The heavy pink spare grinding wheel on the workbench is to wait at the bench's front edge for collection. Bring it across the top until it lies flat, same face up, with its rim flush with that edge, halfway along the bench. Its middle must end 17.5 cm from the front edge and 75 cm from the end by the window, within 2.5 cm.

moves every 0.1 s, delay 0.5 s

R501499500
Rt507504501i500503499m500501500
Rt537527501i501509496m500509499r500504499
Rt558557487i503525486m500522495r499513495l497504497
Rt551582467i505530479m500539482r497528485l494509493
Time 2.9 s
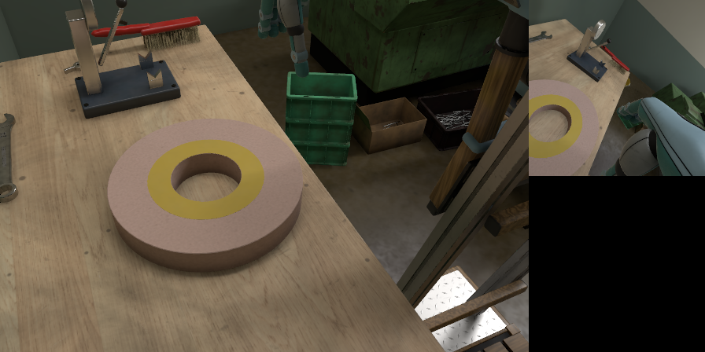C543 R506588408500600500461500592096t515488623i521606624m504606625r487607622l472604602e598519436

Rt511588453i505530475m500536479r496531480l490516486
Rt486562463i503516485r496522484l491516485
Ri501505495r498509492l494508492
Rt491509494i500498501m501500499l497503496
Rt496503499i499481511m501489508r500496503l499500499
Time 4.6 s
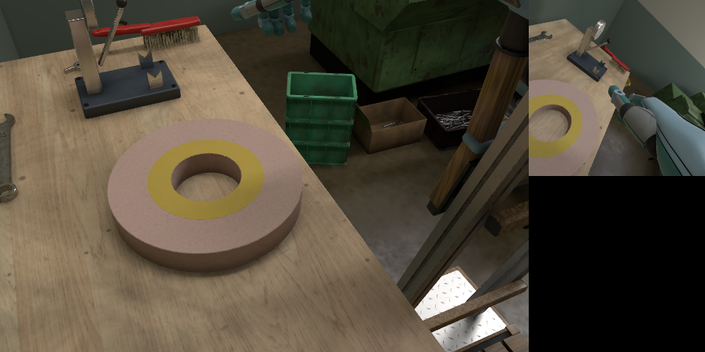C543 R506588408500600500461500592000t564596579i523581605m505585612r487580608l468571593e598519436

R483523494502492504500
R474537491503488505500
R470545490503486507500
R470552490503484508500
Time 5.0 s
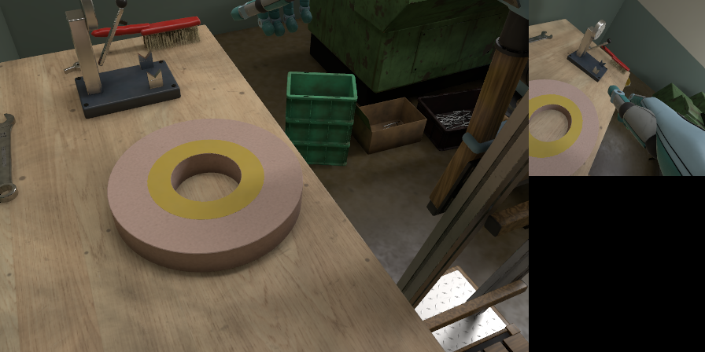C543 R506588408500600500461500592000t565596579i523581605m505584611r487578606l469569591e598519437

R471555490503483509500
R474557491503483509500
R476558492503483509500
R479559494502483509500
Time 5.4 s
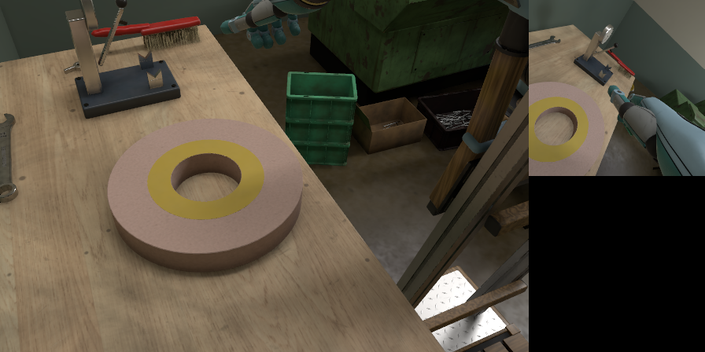C543 R502594407497600502454497589000t565596579i523581605m505584611r487578606l469569591e593521437

R481560494501483509500
R484562495501483509500
R486562495501483509500
R490555497500485507500
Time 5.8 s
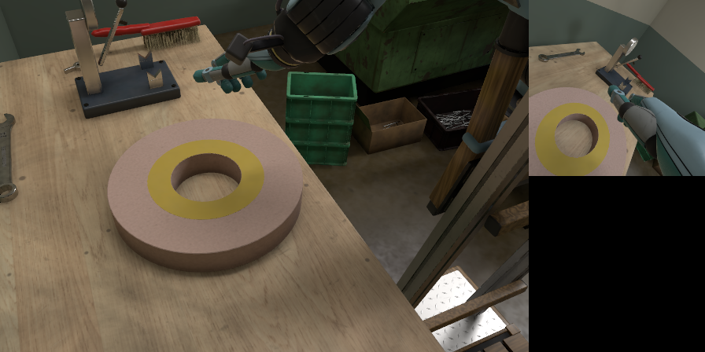C543 R491613404487599504439489579000t565596579i523581605m505584611r487578606l469569591e585525435

R493545498500487506500
R497528499
hold
hold
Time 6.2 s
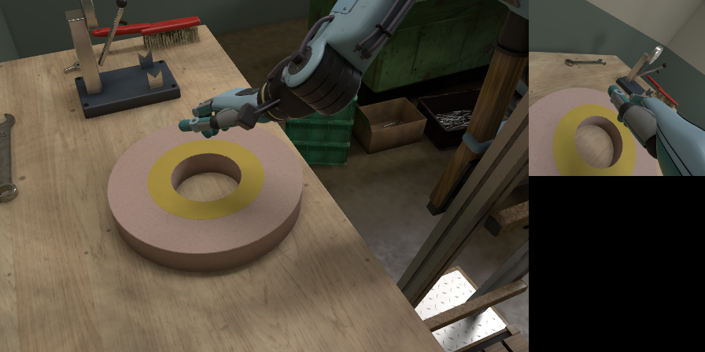C543 R483633402477597503426480565000t565596579i523581605m505584611r487578606l469569591e577531431

hold
hold
hold
hold
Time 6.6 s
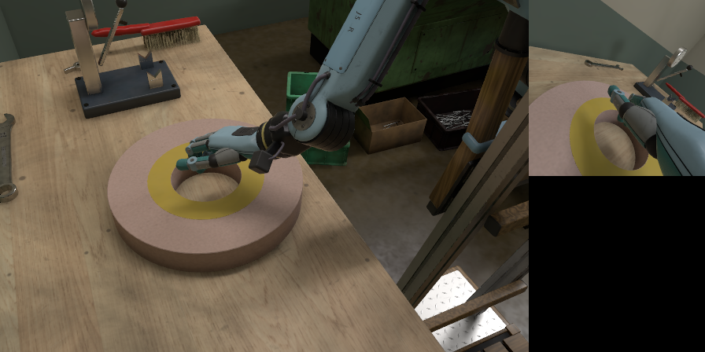C543 R480649401470595500419475553000t565596579i523581605m505584611r487578606l469569591e570537428

hold
R501498500
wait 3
R501511499
R501523498
R501533498
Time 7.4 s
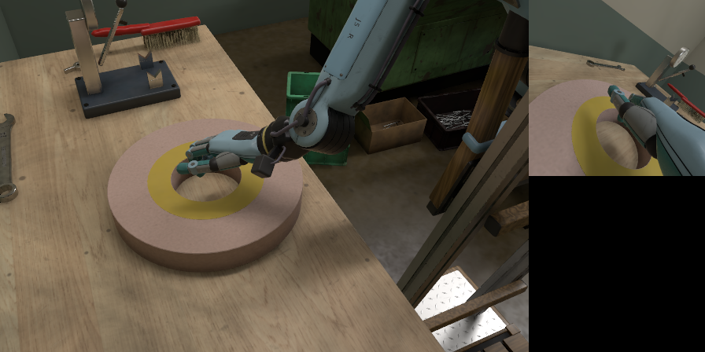C543 R480650401469595499419474552000t565596579i523581605m505584611r487578606l469569591e569537428

R502534498
R504530497
R507525495
R509515492
R511507490
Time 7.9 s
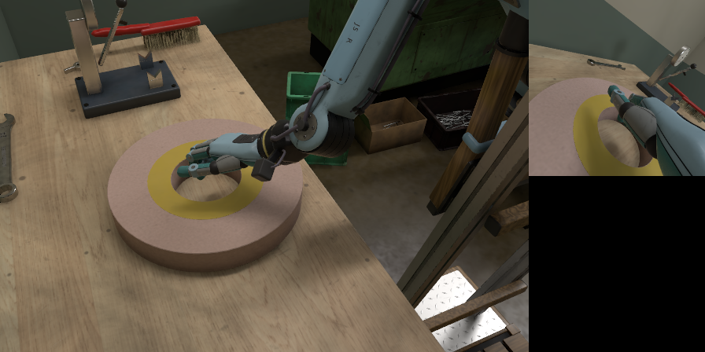C543 R480653401470595499419474552000t565596579i523581605m505584611r487578606l469569591e568539427

R512502490
R513500490
R512498490
R511495490
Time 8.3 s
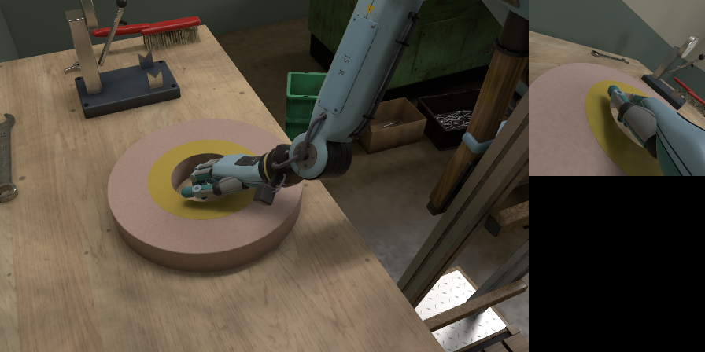C543 R480664400469595499419474552000t565596579i523581605m505584611r487578606l469569591e562545425

R510493490e503496502
R511492489e502496504
R512491488l499495499e501496505
R513490487500500501500i501495499l499493498e502496504
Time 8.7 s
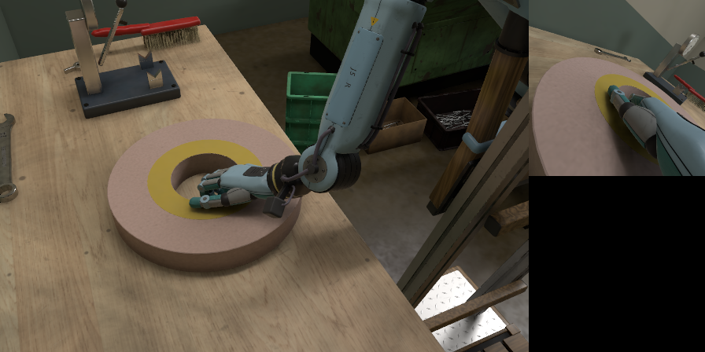C543 R484666397469595499419474552000t565596579i523581605m505584611r487578606l469569591e562546423

R515490485i501493498l499491497e502497502
R517491482i501491497l499489496e502499499
R520491479i502489497l499488495e502499496
R523491475i502486497l499486494e502500494
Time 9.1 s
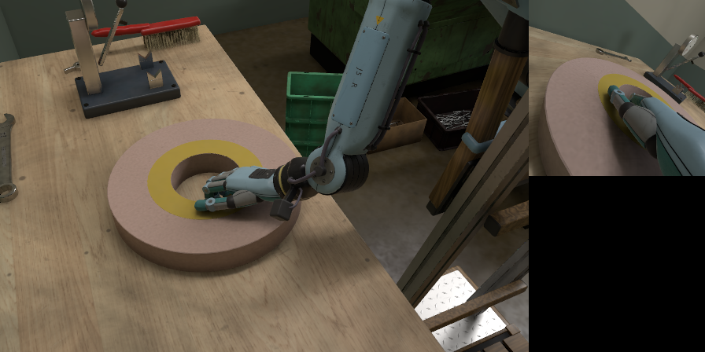C543 R486665395470595499418475552000t565596579i523584606m505584611r487578606l469574593e562545423

R526490472i502484496l499484494e500501494
R529489469i502482495l500479493e499503493
R531489467i502480494m500499500r501496499l500477492e501503489
R533489465i502478493m500498500l500476491e501504486
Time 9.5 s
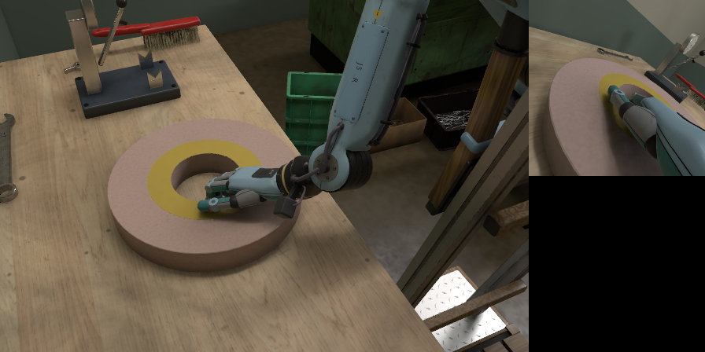C543 R488664394471596497418476552000t565596579i522590608m505584611r487579606l469579594e562545427

R532489466i502477492r501496499l500477489e499505487
R531488467i503477491l499479489e496507488
R528488470i503478491m500501500l500479489e496507489
R525488473i503479490m500501500r500501501l499480490e498506488
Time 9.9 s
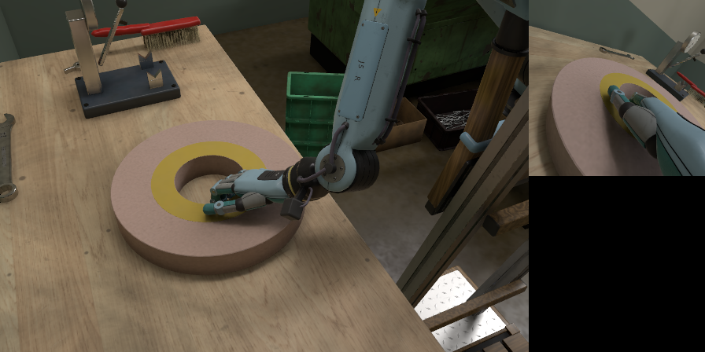C543 R491664391472596496417478552000t565596579i521593608m505585611r486581606l469581594e560545430

R521488476e500504486
R519489479i502481490r499502500l499483490
R517489481i502483491
Rl499487489
